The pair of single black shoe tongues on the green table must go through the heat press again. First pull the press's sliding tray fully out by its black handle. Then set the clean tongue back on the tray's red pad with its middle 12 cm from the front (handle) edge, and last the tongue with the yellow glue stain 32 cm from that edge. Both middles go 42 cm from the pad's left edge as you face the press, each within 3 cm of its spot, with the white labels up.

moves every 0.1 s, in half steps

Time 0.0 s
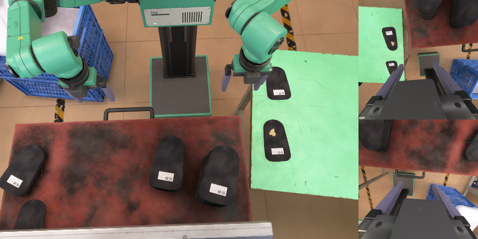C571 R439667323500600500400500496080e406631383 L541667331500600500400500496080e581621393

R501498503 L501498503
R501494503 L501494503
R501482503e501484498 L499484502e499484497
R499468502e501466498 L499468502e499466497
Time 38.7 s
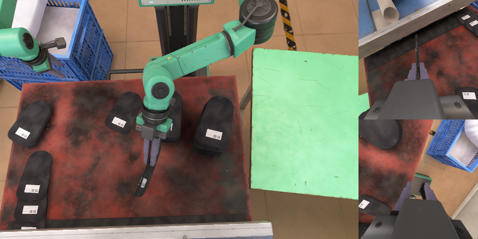C571 R396693361500598522472479594034e383639420 L474679280485576437407510534007e544632362

L436558502494506492500e420526505
L453564509494502492500
L468568519496500492500
L477568526497500495500
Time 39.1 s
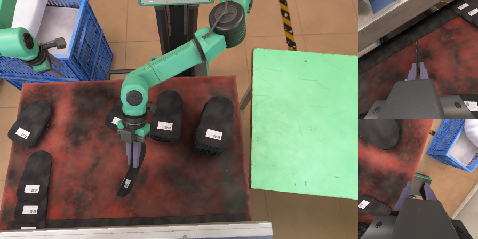C571 R396693362500598522472479594034e383638420 L462694281489575435408517536007e529639364

L468554525501500504500
L456540525506500515500
L454534525507502517500
L459530522507502517500
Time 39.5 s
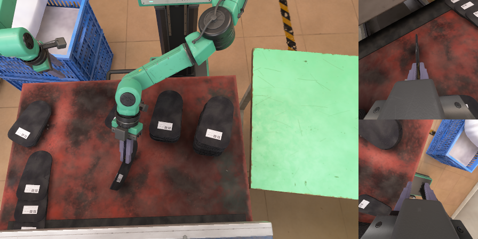C571 R396693362500598521472479594034e383638420 L453704286483576437408509537007e524646366

L470532515507500517500
L482532511508498513500
L494520504
L499504504
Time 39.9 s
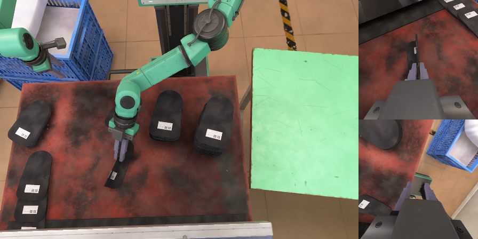C571 R396693361500598522472479594034e383638419 L447710288476577441407499537007e521650368

hold
hold
hold
hold
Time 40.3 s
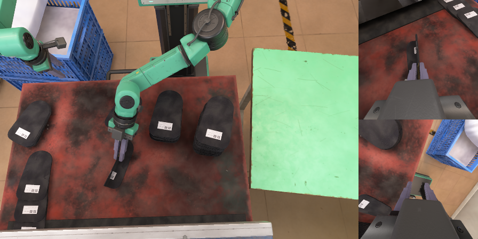C571 R396693362500598521472479594034e383638420 L447710289476576440407499537007e520650368

hold
L505498504
hold
hold
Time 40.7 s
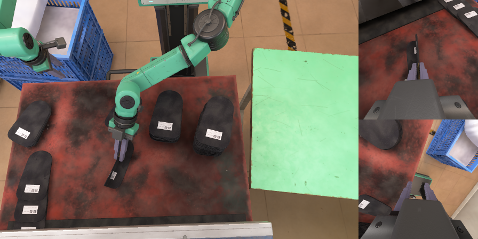C571 R396693361500598522472479594034e383638420 L447710289476576440407499537007e521650368

hold
L503498503500500500524
hold
hold
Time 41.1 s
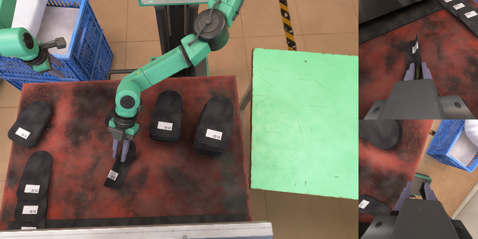C571 R396693362500598522472479594034e383638420 L447710289476577440407499537031e521650368

hold
L496494505499500502528
L486490510
L481488513500500500521
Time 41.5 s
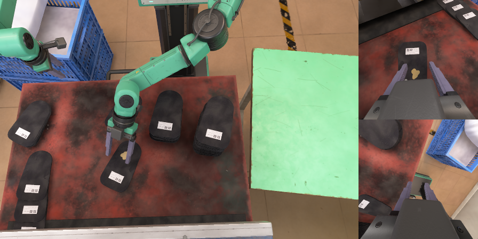C571 R396693361500598522472479594034e383638420 L446709289475576440407499537060e520650369

L484488511
L489478509
L500462506e505474491
L509444511
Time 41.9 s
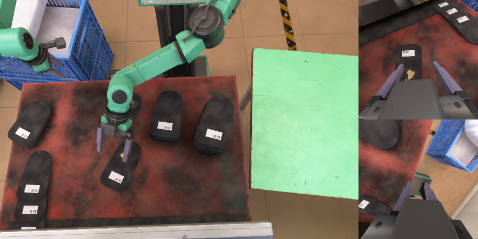C571 R396693362500598522472479594034e383638420 L443704291475576440407499537080e518647369

L514424520
L519414532
L520416547
L519420555
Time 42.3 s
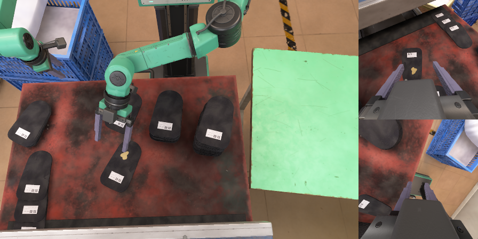C571 R396693361500598522472479594034e383638420 L446687297475576440407499537080e529638364

L521424558e541460491
L519438551e531460496
L515454537e520476498
L509472522e506486500
